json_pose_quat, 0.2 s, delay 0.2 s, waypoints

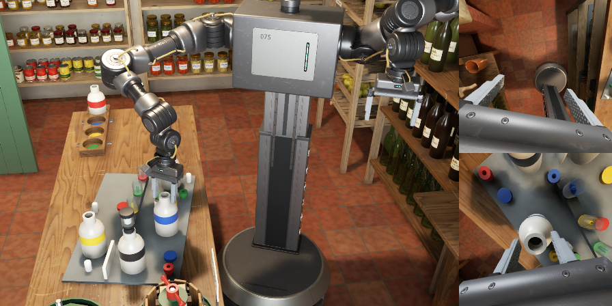R 504 -310 157, 14 -3 -99, -15 -99 1, 56. L 430 344 504, 0 0 -100, 0 -100 0, 110. Base. Camera 1708 202 1187, -81 -20 -55, -24 97 1
{"right": {"position": [0.504, -0.310, 0.157], "rotation": [0.009, 0.994, -0.076, 0.072], "gripper": 0.056}, "left": {"position": [0.430, 0.344, 0.504], "rotation": [0.000, 1.000, 0.000, 0.000], "gripper": 0.110}, "base": [0.000, 0.000, 0.000]}

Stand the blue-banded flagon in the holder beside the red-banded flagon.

{"right": {"position": [0.503, -0.310, 0.149], "rotation": [0.009, 0.994, -0.076, 0.073]}, "left": {"position": [0.431, 0.344, 0.503]}}
